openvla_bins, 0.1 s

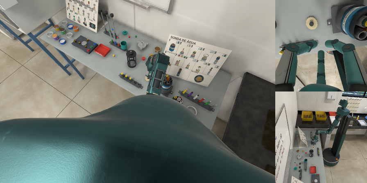R 98 -124 831, 0 40 92, 28 88 -39, 23, tips 0 -20 152, 18 10 152, -17 10 153. Base. Head 15 67. Camera 1688, 0 -40 -92

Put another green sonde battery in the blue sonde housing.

110 128 136 129 128 126 40 128 128 128 128 128 128 128 128 128 128 128 128 128 128
